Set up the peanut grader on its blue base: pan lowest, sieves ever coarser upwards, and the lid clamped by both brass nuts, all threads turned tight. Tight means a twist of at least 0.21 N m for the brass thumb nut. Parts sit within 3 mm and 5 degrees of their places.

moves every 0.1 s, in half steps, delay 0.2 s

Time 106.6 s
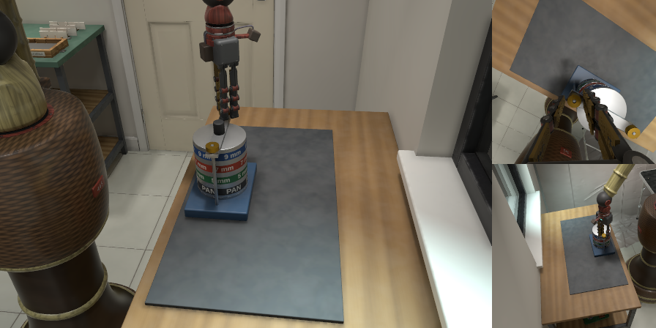C535 R486626490500600500544500410040e413481479

R497496497500376500500
R498496499500376500500
R498498499500374500500
R498496499500374500500
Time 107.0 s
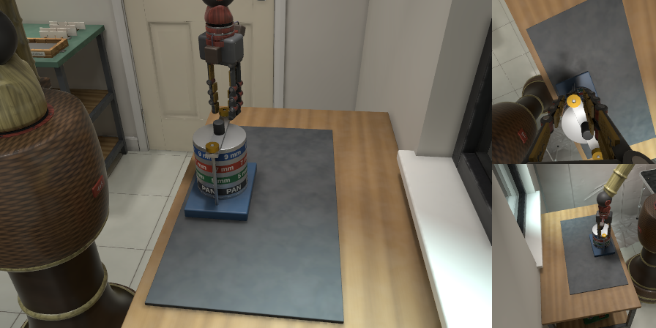C535 R486626490500600500596500473040e413481479

R497496497500376500500
R497496497500376500500
R497498497500376500500
R498498499500374500500
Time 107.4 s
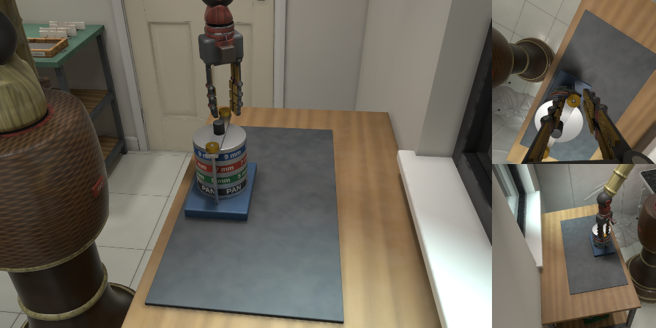C535 R486626490500600500582500558040e413481479

R498496499500374500500
R498496499500376500500
R499496498500376500500
R499498498500374500500
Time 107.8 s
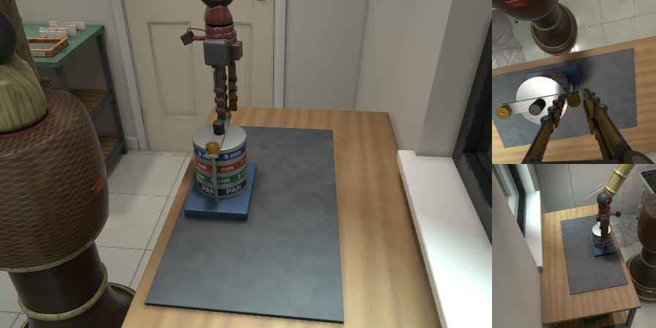C535 R486626490500600500507500600040e413481479

R499498498500374500500
R498496499500376500500
R498496499500376500500
R498496499499376498500
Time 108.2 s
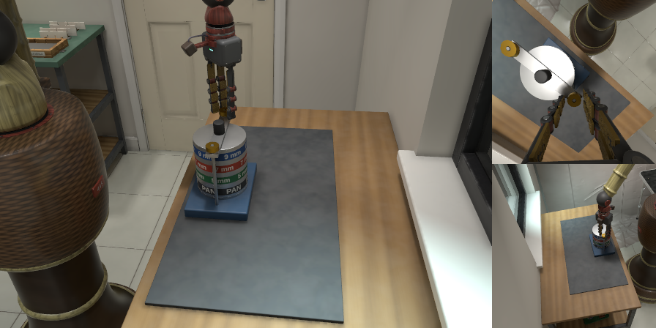C535 R486626490500600500427500568040e413481479

R498498499499374498500
R498496499500374500500
R498496499500374500500
R498496499500376500500
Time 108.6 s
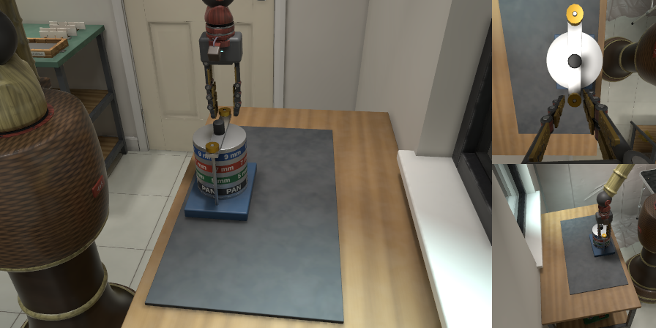C535 R486626490500600500401500487040e413481479

R498498499500376500460
R498496499500376500500
R498496499500384500500
R498496499499424498500
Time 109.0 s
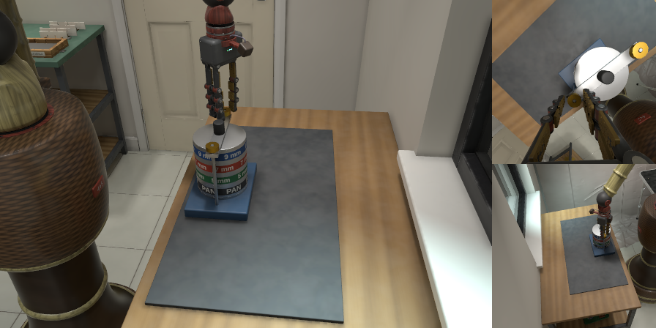C535 R486626490500600500447500415040e413482479

R496498499499468498500
hold
R498496499502508501500
R498496499502550501500
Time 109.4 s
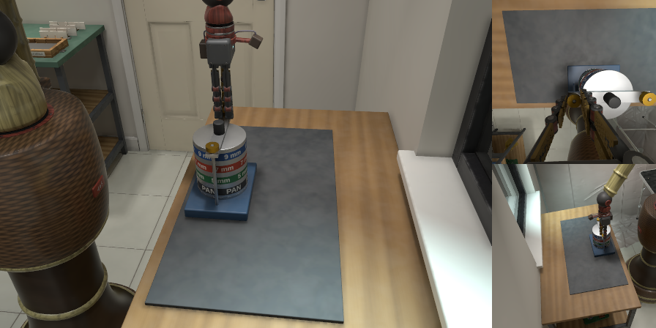C535 R486626490501600499489500401028e413481479

R498496499500596500500
R498496499500622500500
R498496499500626500500
R498496499500626500500
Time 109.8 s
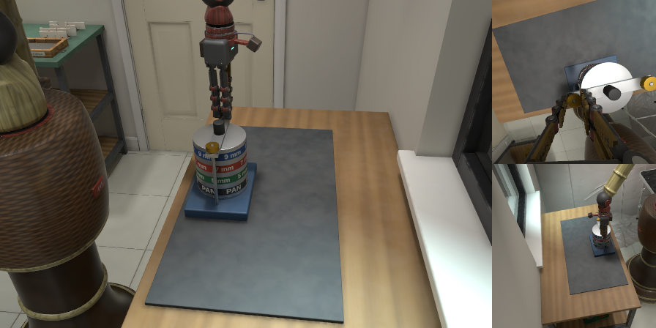C535 R486626490500600500448500415027e413481479

R498496499500626500500
R498496499502626499500
R498496499502626499500
R498496501502626499500
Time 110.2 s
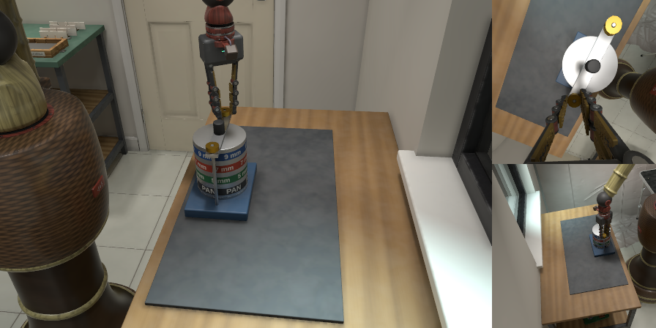C535 R486626490500600499401500487027e413481479

R498496501502626499500
R498496501502626499500
R498496501502626499500
R498496501500626500500
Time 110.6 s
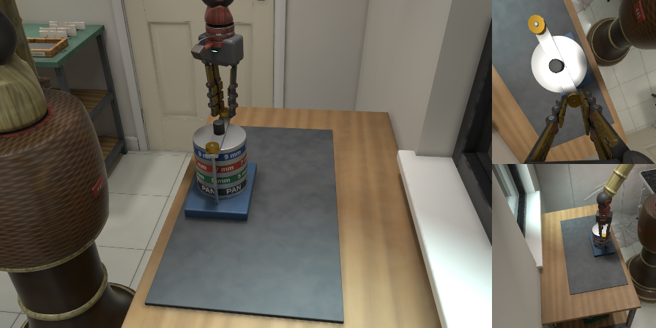C535 R486626489500600500427500569027e413482479

R500496500500626500500
R500496500501626498500
R500496500501626498500
R500496500499626498500
